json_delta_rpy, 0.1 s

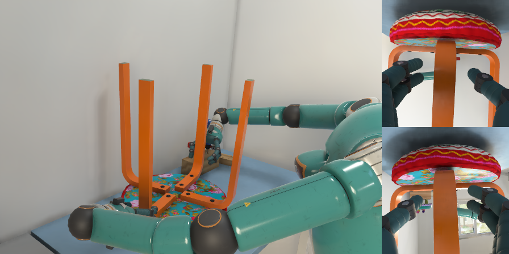R 569 -240 146, 1 86 -51, -100 0 -1, 61, tips 0 -40 145, 12 39 147, -12 38 147. L 570 199 141, -1 -94 -33, 100 -1 0, 62, tips 0 40 145, 12 -39 147, -12 -39 147. Base. Camera 110 960 663, 37 -88 -30, -91 -41 7

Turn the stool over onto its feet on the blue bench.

{"right": {"position": {"x": 0.3, "y": 5.1, "z": -3.0}}, "left": {"position": {"x": -0.3, "y": -6.4, "z": -2.5}, "grip": 0.50}}
